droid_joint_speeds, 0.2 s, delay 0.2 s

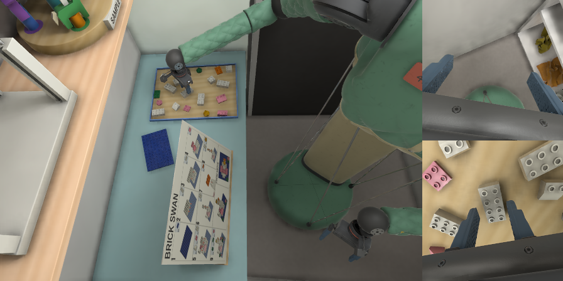R joints -46 29 43 101 49 -80 -19, 164 -797 51, 0 0 -100, -19 -98 0, 41. L joints -17 36 -46 121 -16 -66 61, 361 143 -11, 50 0 -86, 0 -100 0, 110. Torso joints 916. Base. Camera 595 -147 1049, -26 -33 -91, -62 77 -11

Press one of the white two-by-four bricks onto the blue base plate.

[0.04, -0.01, -0.05, -0.08, -0.03, 0.06, -0.02, 0.62, 0.00, 0.00, 0.00, 0.00, 0.00, 0.00, 0.00, 0.00, 0.000, 0.000, 0.000, 0.00]
